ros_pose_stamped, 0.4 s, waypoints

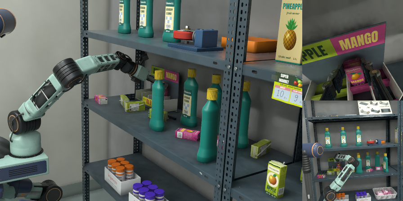R 697 -57 123, 88 1 -47, 1 -100 0, 45. Base. Camera -351 -1632 532, 52 82 -25, 85 -53 3
pose: {position: {x: 0.6966, y: -0.0570, z: 0.1228}, orientation: {x: -0.859, y: -0.005, z: -0.513, w: 0.003}}
gripper: {position: 0.0448}
base: {forward: 0.0000, left: 0.0000, turn_left: 0.000}

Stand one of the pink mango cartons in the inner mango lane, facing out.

pose: {position: {x: 0.6961, y: -0.0577, z: 0.1217}, orientation: {x: -0.859, y: -0.007, z: -0.512, w: 0.001}}
gripper: {position: 0.0598}
